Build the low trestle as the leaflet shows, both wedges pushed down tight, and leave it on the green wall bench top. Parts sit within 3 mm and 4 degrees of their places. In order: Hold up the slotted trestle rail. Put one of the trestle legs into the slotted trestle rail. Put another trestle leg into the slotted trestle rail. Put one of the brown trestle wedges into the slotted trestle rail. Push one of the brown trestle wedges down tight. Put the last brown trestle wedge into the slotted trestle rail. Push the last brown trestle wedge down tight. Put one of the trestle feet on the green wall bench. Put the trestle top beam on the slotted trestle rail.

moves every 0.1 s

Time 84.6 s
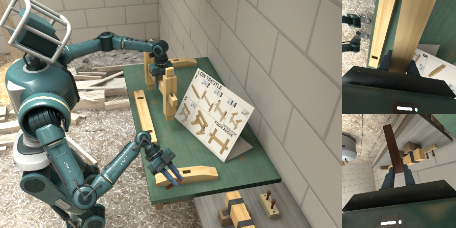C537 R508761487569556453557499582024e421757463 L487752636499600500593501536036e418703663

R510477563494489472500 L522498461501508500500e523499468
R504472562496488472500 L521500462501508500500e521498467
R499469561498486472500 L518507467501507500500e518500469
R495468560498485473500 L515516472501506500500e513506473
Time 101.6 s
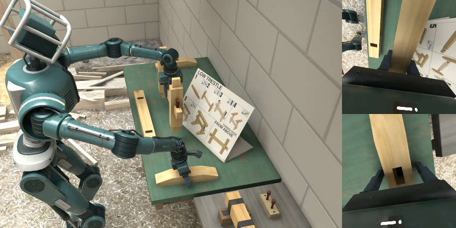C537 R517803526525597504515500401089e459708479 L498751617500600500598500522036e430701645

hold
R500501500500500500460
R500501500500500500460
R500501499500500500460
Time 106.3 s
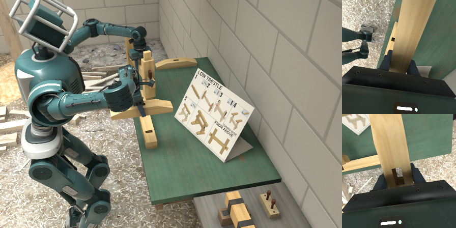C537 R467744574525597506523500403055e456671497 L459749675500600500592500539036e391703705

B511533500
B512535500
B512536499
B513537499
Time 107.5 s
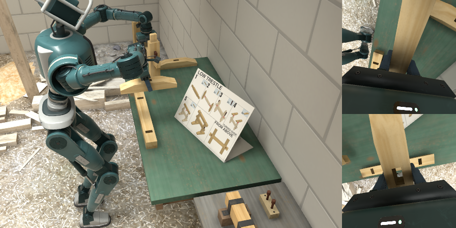C537 R472744625525597506522500403055e460671548 L464749726500600500592500538036e397703755

B514541500
B514540500
B514539499
B514539499
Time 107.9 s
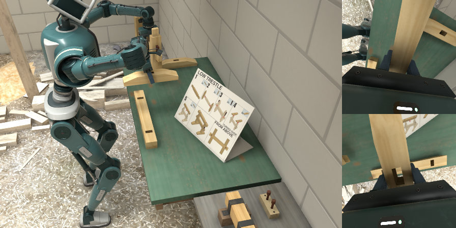C537 R474744642525597506522500402055e462671565 L466749743500600500592500538036e398703773

B513538499
B512536500
B511534500
B511533500
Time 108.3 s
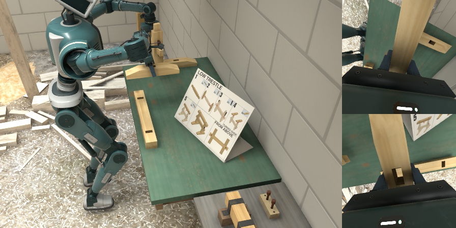C537 R475744658525597506522500402055e464671581 L468749759500600500592500538036e400703789

B511531499
B510529500
B509526500
B508524500
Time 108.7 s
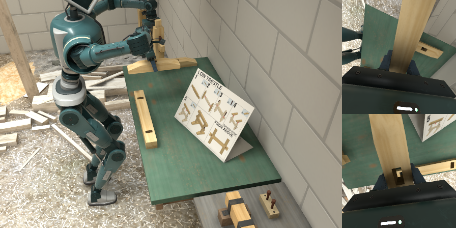C537 R477744670525597506522500402055e465671594 L469749771500600500593500538036e402703802

B508522499
B507519500
B506516500
B504514500
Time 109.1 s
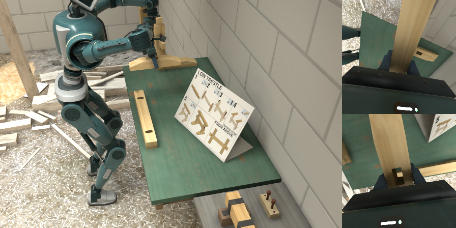C537 R478744678525597506522500402055e466671602 L470749779500600500593500538036e403703811

B503511499
B503508500
B502505500
hold
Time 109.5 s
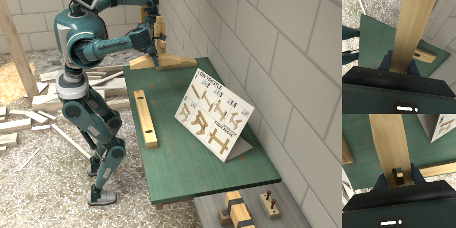C537 R478744681525597506522500402055e466671606 L471749782500600500593500538036e403703814

hold
hold
hold
hold
hold
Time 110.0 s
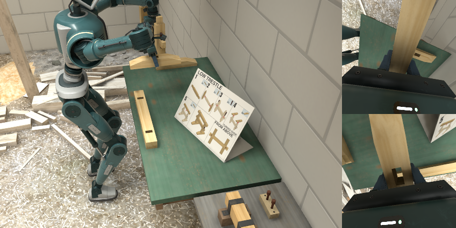C537 R478744681525597506522500402055e466671606 L470749782500600500593500538036e403703814

R510507505
R522516511
R534525518
R542529522
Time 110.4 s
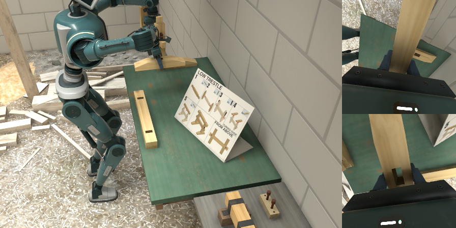C537 R486750685524597505522500402055e469675611 L470749782500600500593500538036e403703814

R546532524e513522531
R546532524e511523532
R546532524e509524533
R545531524
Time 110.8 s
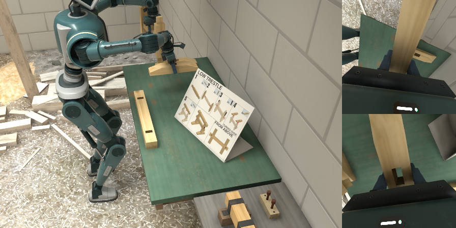C537 R505764695524597505522500402055e474685625 L470749782500600500593500538036e403703814

R542529523
R538526521
R529519516
R520513511
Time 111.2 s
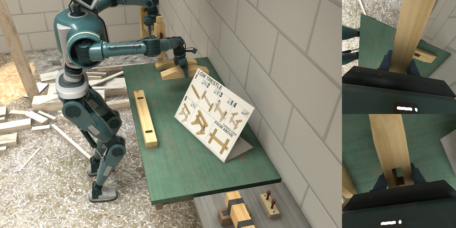C537 R521776703524597505522500402055e476697638 L470749782500600500593500538036e403702814

R510505505
R503501502501500499500
hold
hold
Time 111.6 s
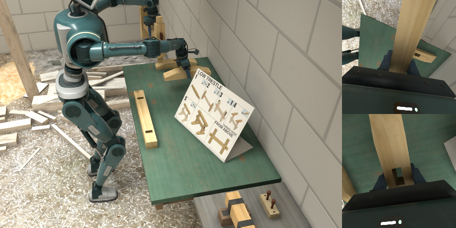C537 R524778705526597506522500402055e475699640 L470749782500600500593500538036e403702814

R500509499
R501522499
R500533499e499519510
R501536500e497522510
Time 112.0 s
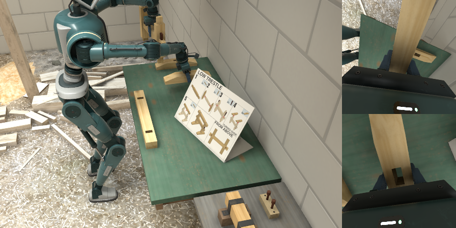C537 R525786704525597506522500402055e475704642 L470749782500600500593500538036e403703814

R500537500e496523511
R500534499e495521509
R500526500
R500518500
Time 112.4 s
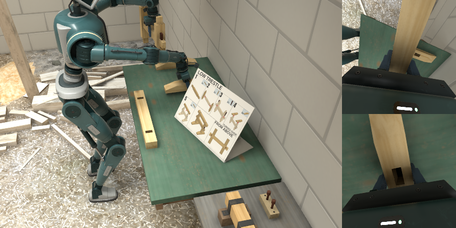C537 R525800704525597506522500402055e473713646 L470749782500600500593500538036e403702814

R500508500
hold
hold
hold
R499500500
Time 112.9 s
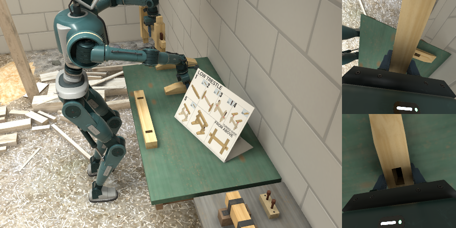C537 R525803704526597506522500402055e472715647 L470749782500600500593500538036e403702814

R499501500
R499502500
hold
hold
R500499500
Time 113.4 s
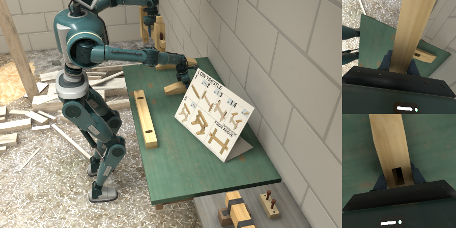C537 R525803705525597506522500402055e472715647 L470749782500600500593500538036e403702814

hold
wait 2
R500500500500500500526
hold
hold
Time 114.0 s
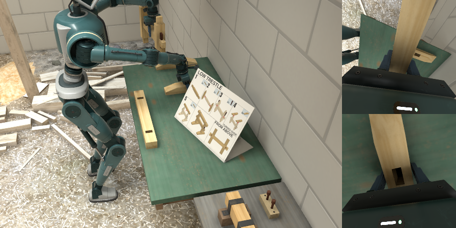C537 R525803705525597506522500402069e472716647 L470749782500600500593500538036e403702814

hold
hold
hold
R499495499 L502495497
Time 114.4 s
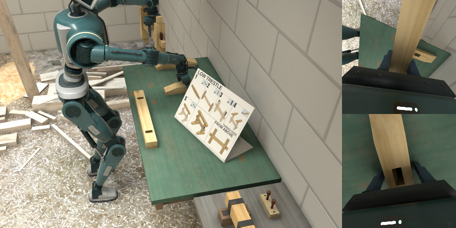C537 R525803705525597506522500402081e472716647 L470749782500600500593500538036e403702814

R499484499 L508490491501501500500
R497470497500500499500 L515484483501502500500
R492457493500500497500 L522478476501503500500
R485453488501500494500e508458469 L527475471501503500500
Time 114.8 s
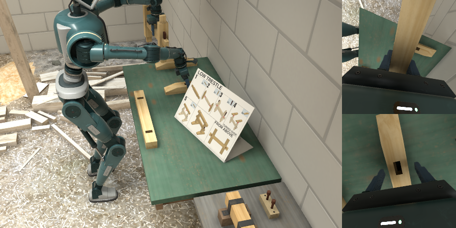C537 R522789703528596506522500402081e475707641 L478743774500600500594500535036e411701811

R476458480502500490500e505456462 L530473469501503500500e522494487
R467465477503500487500 L530476468500503500500
R460469483504501485500 L532480466501503500500e537488469
R457472497504501485500 L533486464501504500500e536489466
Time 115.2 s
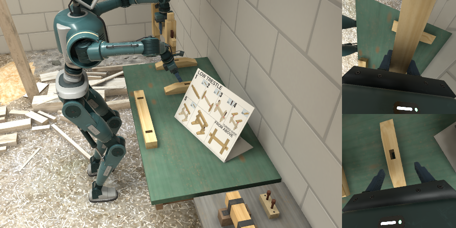C537 R508775696546588511522500402081e475691627 L491735761500600500595500531036e426697800

R458477518503500487500 L534494464501504499500e533493464
R461482536502500490500 L534503465501504500500e530496462
R464485546502500491500 L534511466501503500500e527500460
R465486547502500492500 L533516466501503499500e525503459
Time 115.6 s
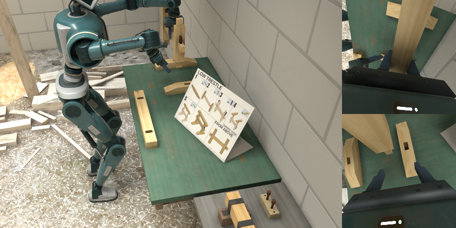C537 R492768711559580513522500402081e475687637 L504739746499600500597501526036e439696784

R465486547502500492500 L531519467501503499500e521508458
R467484547502500492500 L529518469501503499500e519505457
R468489542501500494500 L522523477501503500500e513507464
R473488537501500494500 L516521484e508505475
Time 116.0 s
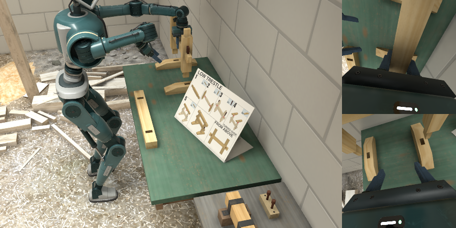C537 R480762729566573514521500402081e470687658 L515748734499600500598501521036e447699766

R479492527501500495500 L507518494
R487493518 L502512498
R494496508 L500505501
hold
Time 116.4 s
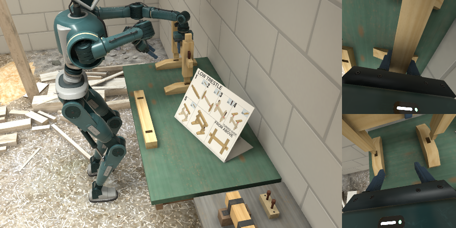C537 R475760736569571515521500402081e466688667 L516753733500600500598500522036e448702763

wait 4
L499496500
hold
hold
hold
L499503505499500499500
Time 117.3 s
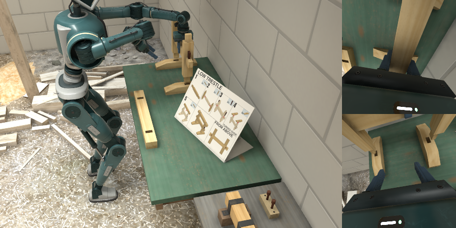C537 R475760736569571515521500402081e466688667 L516753733500600500598500522036e448702763

L500508509498499499500
L500509509
L500505503
L499503500501500500500
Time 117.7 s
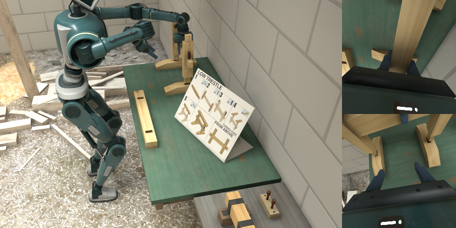C537 R475760736569571515521500402081e466688667 L517757736501600497597500522036e447704766

L499501500
L499500503
L499499504501499500500
L499499504
